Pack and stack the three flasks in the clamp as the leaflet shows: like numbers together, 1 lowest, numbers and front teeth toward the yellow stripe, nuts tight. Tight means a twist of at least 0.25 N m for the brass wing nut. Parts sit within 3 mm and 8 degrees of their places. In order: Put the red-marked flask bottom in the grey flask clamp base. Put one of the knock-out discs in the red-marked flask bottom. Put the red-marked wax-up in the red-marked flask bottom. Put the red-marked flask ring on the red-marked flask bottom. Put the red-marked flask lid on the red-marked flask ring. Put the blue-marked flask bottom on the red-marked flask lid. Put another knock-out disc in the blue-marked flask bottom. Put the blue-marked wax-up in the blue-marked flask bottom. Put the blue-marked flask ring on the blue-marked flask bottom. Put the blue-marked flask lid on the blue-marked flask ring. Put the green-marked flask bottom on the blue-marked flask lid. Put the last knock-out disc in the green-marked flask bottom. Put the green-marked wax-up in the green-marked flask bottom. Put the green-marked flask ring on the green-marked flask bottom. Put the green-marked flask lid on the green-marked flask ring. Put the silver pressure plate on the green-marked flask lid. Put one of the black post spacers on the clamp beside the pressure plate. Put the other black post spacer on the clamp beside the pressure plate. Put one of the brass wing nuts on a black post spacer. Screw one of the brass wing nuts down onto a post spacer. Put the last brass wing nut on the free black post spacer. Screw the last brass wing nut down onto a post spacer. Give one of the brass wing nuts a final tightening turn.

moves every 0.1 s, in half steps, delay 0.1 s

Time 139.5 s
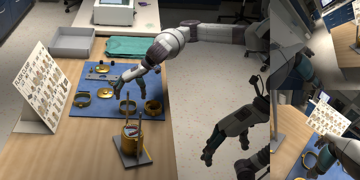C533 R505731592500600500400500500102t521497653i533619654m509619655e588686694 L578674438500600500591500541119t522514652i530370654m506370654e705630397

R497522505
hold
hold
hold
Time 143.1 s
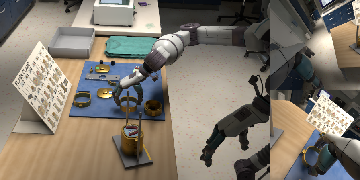C533 R505737590500600500400500499080t521507653i534608655m509608655e588689693 L578674438500600500591500541119t522514652i530370654m506370654e705631397

R544442410500488500500e458478458
R549448404502486499500e456482451
R548446402501486498500e454486443
R547450400499486498500e454486438
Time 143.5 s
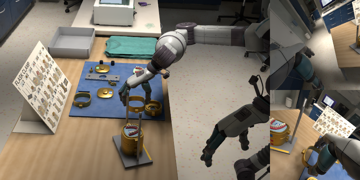C533 R514725572500600500400500491080t521507653i534608655m509608655e580685685 L578674438500600500591500541119t522514652i530370654m506370654e705631397

R545456401499486498500e455488434
R543464406500488500500e457488434
R538468409500490500500e461492432
R530472412500490500500e462490430
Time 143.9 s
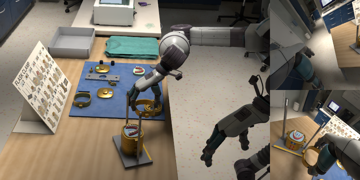C533 R523717553500600500402500482080t521507653i534608655m509608655e571683672 L578674438500600500591500541119t522514652i530370654m506370654e705631396

R520474413499488498500e464488429
R500478416499488498500t502524499i499487500m499489499e468488428
R476476420500490500500e470486428
R452478429498492501500e475482437
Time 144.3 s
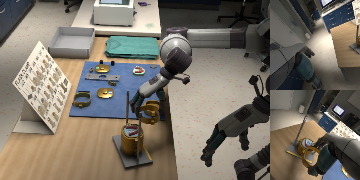C533 R524711533500600501404501474080t522507653i533608655m509608655e562680653 L578674438500600500591500541119t522514652i530370654m506370654e705630396

R439484441500492500500t502526498m500488498
R432490456498492501500i499486499
R440502466498494501500t502527498
R459520481
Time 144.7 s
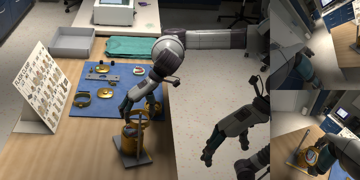C533 R513710523501600501405502469080t522507653i533608655m509608655e559678644 L578674438500600500591500541119t522514652i530370654m506370654e705631396

R479526492499498502500
R494522500t501525499
hold
hold
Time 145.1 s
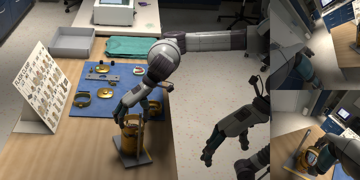C533 R509714522501600501405501468080t522507653i533607654m509608654e559680641 L578674438500600500591500541119t522514652i530370654m506370654e705631397

Rt501525498i499488500m500490499
hold
hold
hold
R499500498
